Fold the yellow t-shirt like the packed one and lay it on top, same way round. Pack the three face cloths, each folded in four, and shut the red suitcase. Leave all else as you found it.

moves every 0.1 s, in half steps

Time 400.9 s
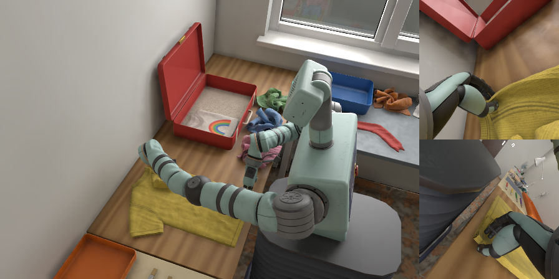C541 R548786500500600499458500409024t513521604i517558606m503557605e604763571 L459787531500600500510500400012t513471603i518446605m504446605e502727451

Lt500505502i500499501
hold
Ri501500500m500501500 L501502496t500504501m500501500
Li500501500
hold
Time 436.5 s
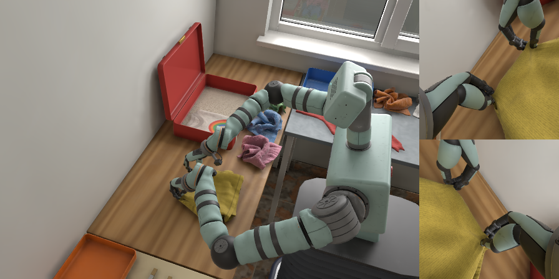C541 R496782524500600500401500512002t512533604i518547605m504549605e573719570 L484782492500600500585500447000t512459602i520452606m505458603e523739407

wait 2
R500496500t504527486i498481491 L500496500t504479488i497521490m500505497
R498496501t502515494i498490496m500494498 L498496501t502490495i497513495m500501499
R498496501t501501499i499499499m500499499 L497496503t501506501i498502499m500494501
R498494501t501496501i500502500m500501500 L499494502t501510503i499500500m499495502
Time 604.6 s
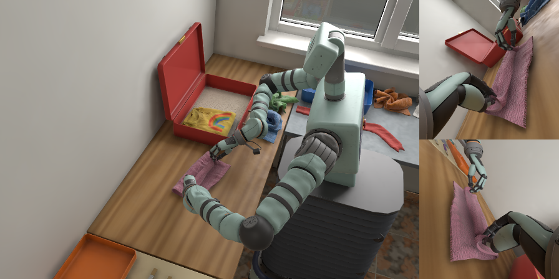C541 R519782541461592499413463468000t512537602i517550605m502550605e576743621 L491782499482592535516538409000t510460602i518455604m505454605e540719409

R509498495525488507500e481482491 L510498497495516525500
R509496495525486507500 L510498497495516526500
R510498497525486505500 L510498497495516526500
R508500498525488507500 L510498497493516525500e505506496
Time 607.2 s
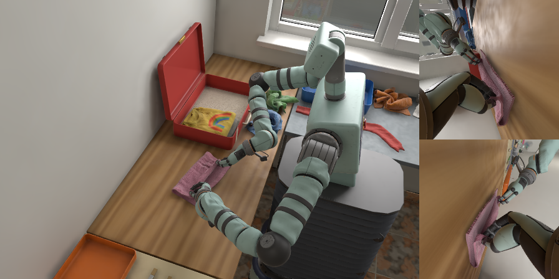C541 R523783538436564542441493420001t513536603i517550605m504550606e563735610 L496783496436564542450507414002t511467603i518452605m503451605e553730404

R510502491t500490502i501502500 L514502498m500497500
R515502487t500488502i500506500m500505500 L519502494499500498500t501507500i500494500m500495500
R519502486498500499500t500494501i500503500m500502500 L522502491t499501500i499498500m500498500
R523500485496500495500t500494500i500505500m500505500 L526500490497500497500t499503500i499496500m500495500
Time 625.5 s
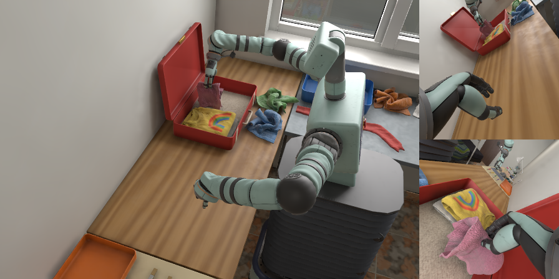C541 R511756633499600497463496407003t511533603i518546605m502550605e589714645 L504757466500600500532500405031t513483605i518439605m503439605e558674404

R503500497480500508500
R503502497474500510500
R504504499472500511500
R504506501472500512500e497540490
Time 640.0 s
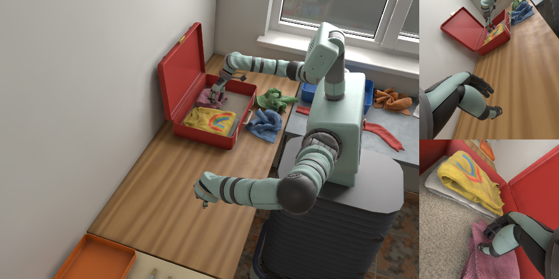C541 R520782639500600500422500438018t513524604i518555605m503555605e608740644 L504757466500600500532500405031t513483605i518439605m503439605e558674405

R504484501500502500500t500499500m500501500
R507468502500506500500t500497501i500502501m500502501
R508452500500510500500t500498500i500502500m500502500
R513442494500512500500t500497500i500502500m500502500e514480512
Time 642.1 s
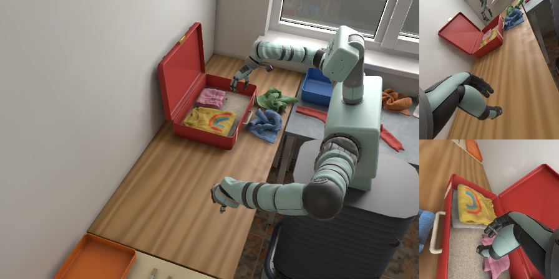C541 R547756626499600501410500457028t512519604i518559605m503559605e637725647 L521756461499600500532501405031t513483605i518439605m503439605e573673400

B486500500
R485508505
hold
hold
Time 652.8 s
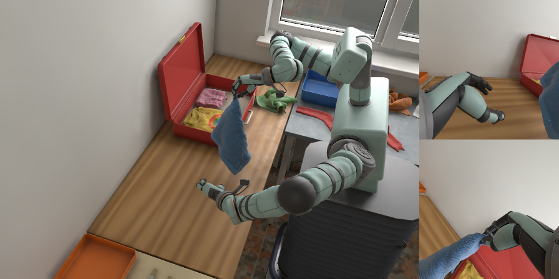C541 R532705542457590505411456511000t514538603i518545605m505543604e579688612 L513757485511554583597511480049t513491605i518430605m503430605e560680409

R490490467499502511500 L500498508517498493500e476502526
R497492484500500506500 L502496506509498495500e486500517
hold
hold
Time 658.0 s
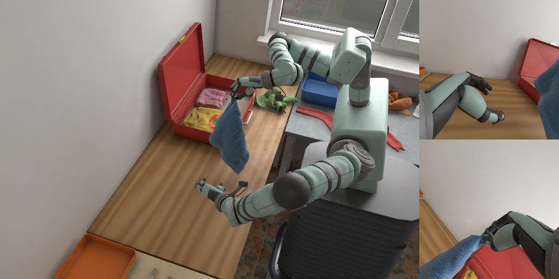C541 R530704539453588506412453511000t514538603i518545605m505543604e576688608 L513757486512549586598509482049t513491605i518430605m503430605e557680412

hold
hold
hold
hold
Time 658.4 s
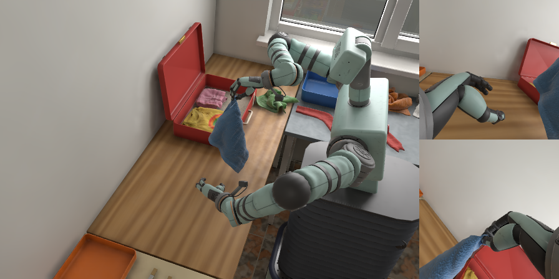C541 R530704539453588506412453511000t514538603i518545605m505543604e576688608 L513757486512549586598509482049t513491605i518430605m503430605e557680412

hold
hold
hold
hold
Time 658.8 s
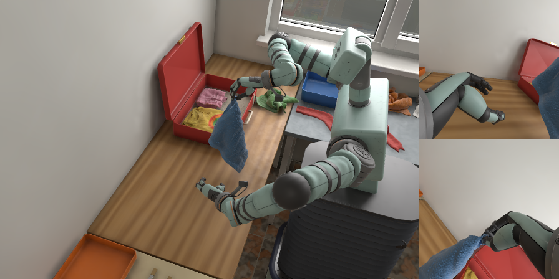C541 R530704539453588506412453511000t514538603i518545605m505543604e576688608 L513757486512549586598509482049t513491605i518430605m503430605e557680412

hold
hold
hold
hold
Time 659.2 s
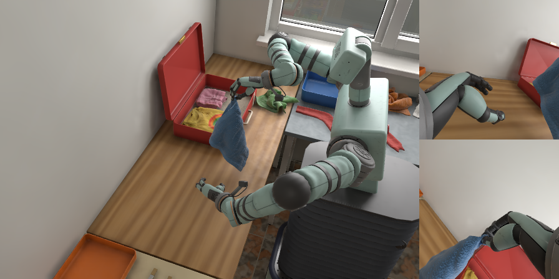C541 R530704539453588506412453511000t514538603i518545605m505543604e576688608 L513757486512549586598509482049t513491605i518430605m503430605e557680412

hold
hold
hold
hold
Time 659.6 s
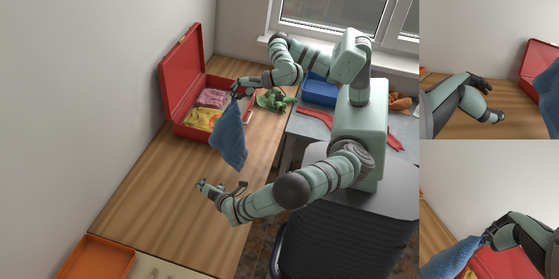C541 R530704539453588506412453511000t514538603i518545605m505543604e576688608 L513757486512549586598509482049t513491605i518430605m503430605e557680412

hold
hold
hold
hold
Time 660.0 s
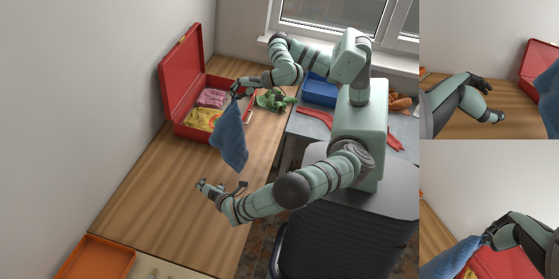C541 R530704539453588506412453511000t514538603i518545605m505543604e576688608 L513757486512549586598509482049t513491605i518430605m503430605e557680412

hold
hold
hold
hold
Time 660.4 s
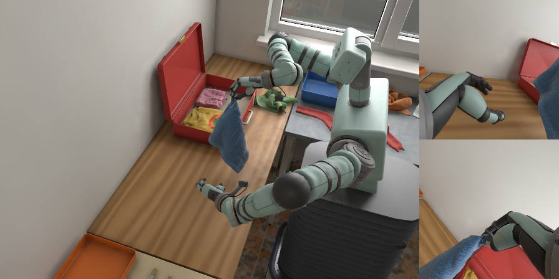C541 R530704539453588506412453511000t514538603i518545605m505543604e576688608 L513757486512549586598509482049t513491605i518430605m503430605e557680412

hold
hold
hold
hold
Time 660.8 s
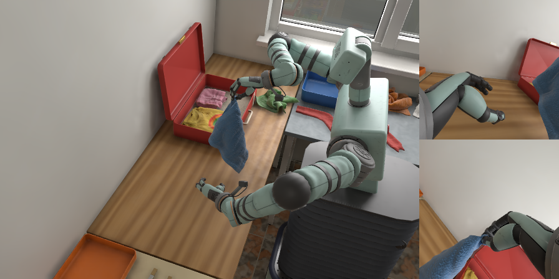C541 R530704539453588506412453511000t514538603i518545605m505543604e576688608 L513757486512549586598509482049t513491605i518430605m503430605e557680412

hold
hold
hold
hold
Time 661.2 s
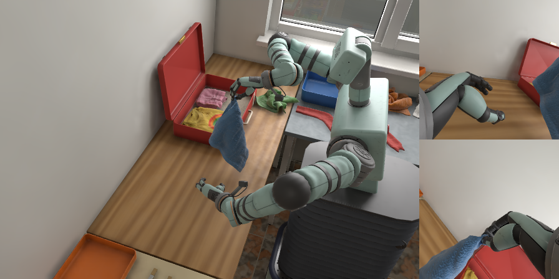C541 R530704539453588506412453511000t514538603i518545605m505543604e576688608 L513757486512549586598509482049t513491605i518430605m503430605e557680412

hold
hold
hold
R504496501500496500500
R504496501501488498500
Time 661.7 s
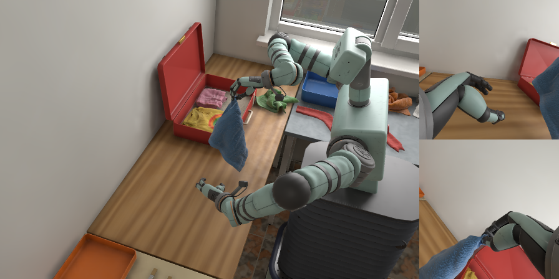C541 R530704539454589505412453509000t514538603i518545605m505543604e577688608 L513757486512549586598509482049t513491605i518430605m503430605e557680412

R504498501501480498500
R504498499501474498500
R504496499501472498500
R504494501501472498500
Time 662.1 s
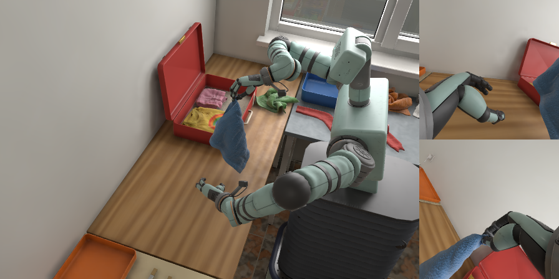C541 R531704538456590497411456491000t514538603i518545605m505542604e578694613 L513757486512549586598509482049t513491605i518430605m503430605e557680412

R504496499501472496500
R504496499501472496500
R504496499501472498500
R504498499501472498500
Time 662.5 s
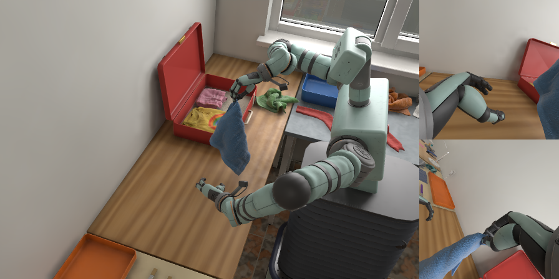C541 R531704537460591489414459471000t514538603i518545605m505542604e581699617 L513757486512549586598509482049t513491605i518430605m503430605e557680412

R504498499501472496500
R504496501501472496500
R504496501501472496500
R504496499501470496500
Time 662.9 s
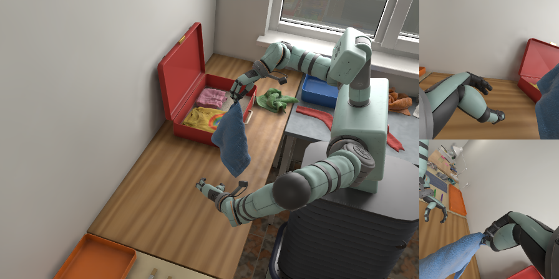C541 R531704537467592482421462452000t514538603i518545605m505542604e583703620 L513757486512549586598509482049t513491605i518430605m503430605e557680412

R501498498501470496500
R501498498501472498500
R504496499501472498500
R504496499501472496500e498518494
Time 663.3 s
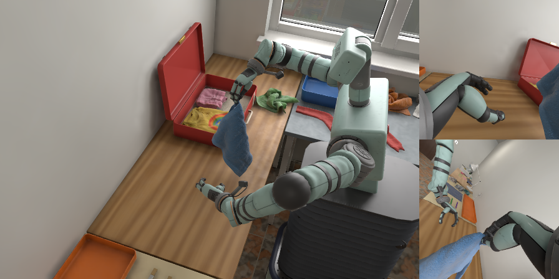C541 R531704536474594476432465436000t514538603i518545605m505542604e584707621 L513757486512549586598509482049t513491605i518430605m503430605e557680412

R504496499503472495500
R503498497505472496500
R505498496506472498500
R505498496506472498500
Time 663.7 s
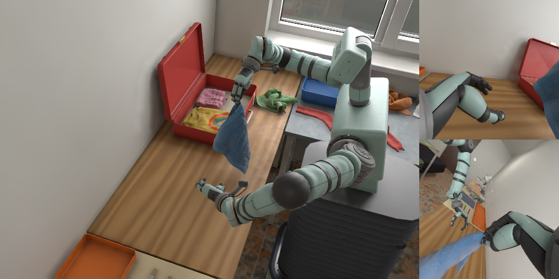C541 R532704535482595475447469421000t514538603i518545605m505542604e583708619 L513757486512549586598509482049t513491605i518430605m503430605e557680412

R505498496506472498500
R505498494506472498500
R503498495506472498500
R503498497506474498500
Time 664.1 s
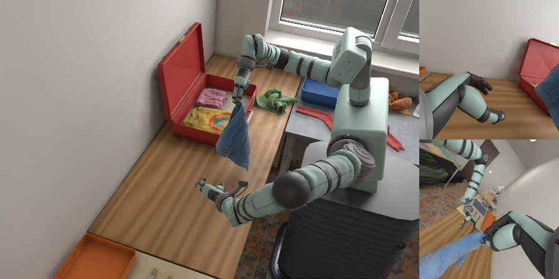C541 R532705534489596476465473410000t514538603i518545605m505541604e580708616 L513757486512549586598509482049t513491605i518430605m503430605e557680412

R505500496506474498500
R505500496508472498500
R503500497508472498500
R503500497506472498500
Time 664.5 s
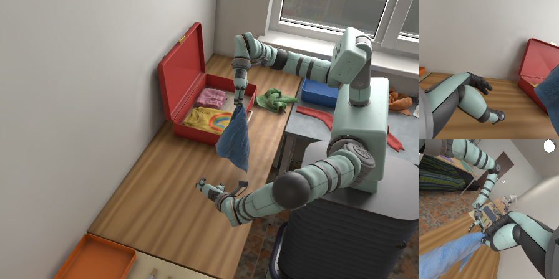C541 R533705533495598479484479404000t514538603i518545605m505541603e577706611 L513757486512549586598509482049t513491605i518430605m503430605e557679412

R503500497506472498500
R504502499506474498500
R504512501504482499500
R502522501504490499500
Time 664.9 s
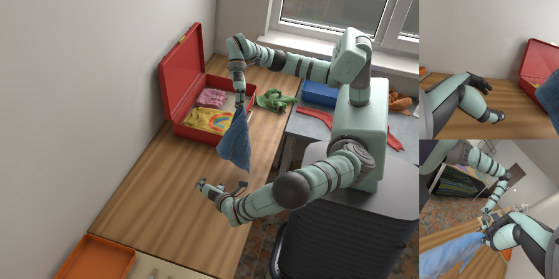C541 R533708532500598482500482402000t514538603i518545605m505541603e575705607 L513757486512549586598509482049t513491605i518430605m503430605e557679412

R502524501
R502522501
R504512501
hold
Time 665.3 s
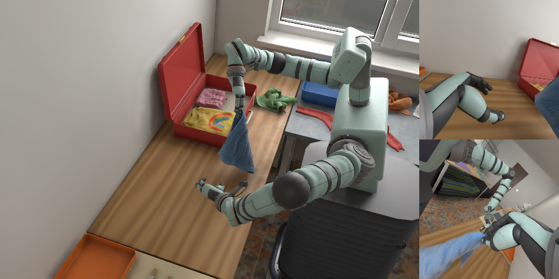C541 R533712532500599483501483401000t514538603i518545605m505541603e575708607 L513757486512549586598509482049t513491605i518430605m503430605e557680412

R502498501
hold
hold
hold
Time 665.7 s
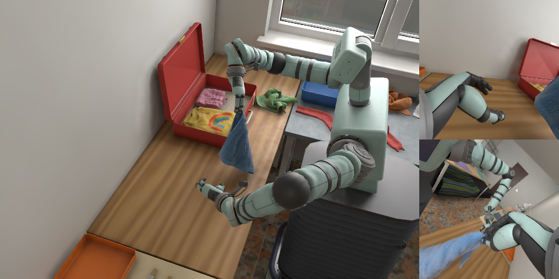C541 R533712532500599483501483401000t514538603i518545605m505541603e575708607 L513757486512549586598509482049t513491605i518430605m503430605e557679412

hold
R503496503
hold
hold
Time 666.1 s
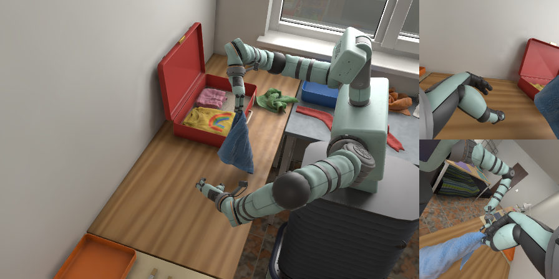C541 R533712533500599483501483401000t514538603i518545605m505541603e575708607 L513757486512549586598509482049t513491605i518430605m503430605e557679412

hold
hold
hold
hold
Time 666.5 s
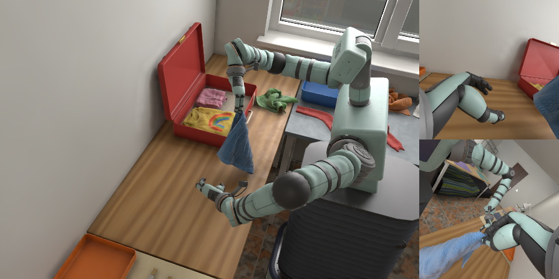C541 R533712533500599483501483401000t514538603i518545605m505541603e575708607 L513757486512549586598509482049t513491605i518430605m503430605e557679412

hold
hold
hold
hold
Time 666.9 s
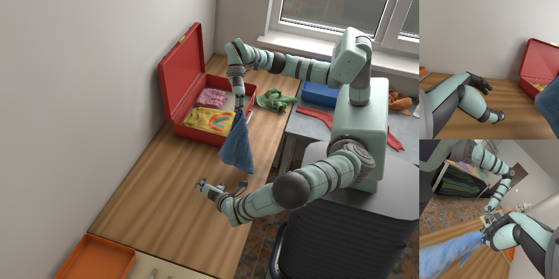C541 R533712533500599483501483401000t514538603i518545605m505541603e575708607 L513757486512549586598509482049t513491605i518430605m503430605e557679412

hold
hold
hold
hold
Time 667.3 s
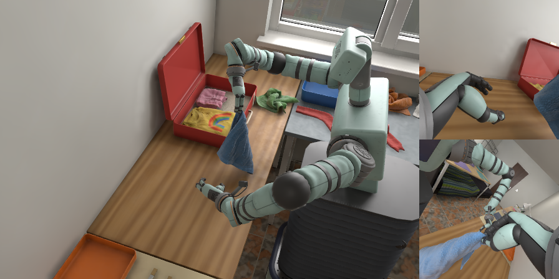C541 R533712533500599483501483401000t514538603i518545605m505541603e575708607 L513757486512549586598509482049t513491605i518430605m503430605e557679412

hold
hold
hold
hold
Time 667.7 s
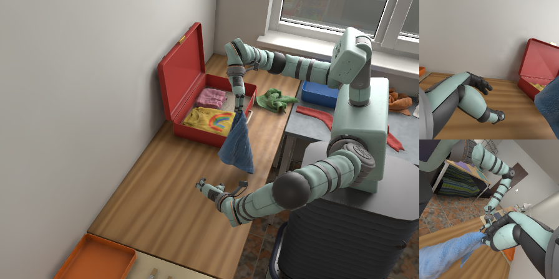C541 R533712533500599483501483401000t514538603i518545605m505541603e575708607 L513757486512549586598509482049t513491605i518430605m503430605e557679412

hold
hold
R506488500499496504500
R509478502500492508500
R511470501502488514500
